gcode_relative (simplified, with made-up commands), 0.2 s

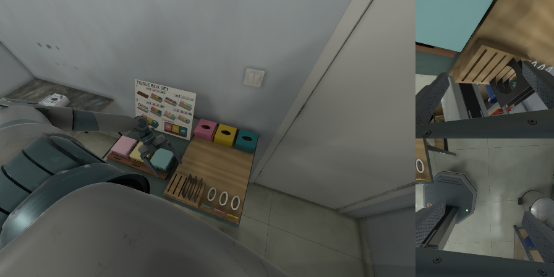R 352 -329 551, 0 0 -100, 0 -100 0, 128. L 314 391 98, -16 -61 -77, 78 -56 28, 122. Base. Camera 116 38 838, 50 30 -81, 52 -86 0

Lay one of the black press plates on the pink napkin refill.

T2 G91 G1 X-4.6 Y-12.9 Z-1.1 A-4.5 B3.5 C5.4 S122.4
